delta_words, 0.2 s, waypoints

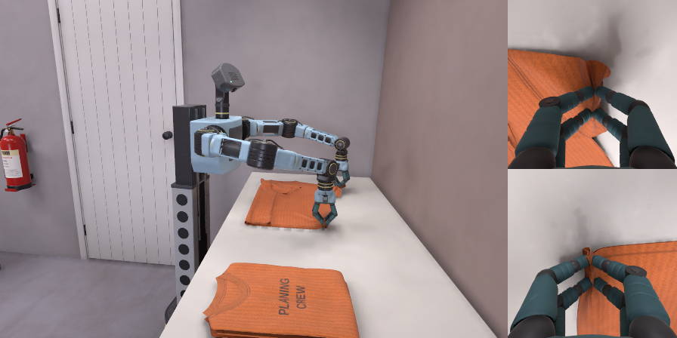R 290 515 1208, 3 100 -1, -98 3 19, 0, tips 18 -10 128, 19 5 127, -19 8 128, -19 -8 128. L 464 496 1657, 0 100 1, 81 0 -59, 0, tips 18 11 129, 19 -5 127, -19 -7 128, -19 9 128. Base. Camera 544, 0 24 97, 100 -1 0

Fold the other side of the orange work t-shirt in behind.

R left 3 up 7 cw 2 tipright 2t500523487i500469477m500466475r500534475 L left 8 up 20 away 1 tipnear 1 ccw 4 tipright 1t500476486i500531476m500533475r500466475 B500500500
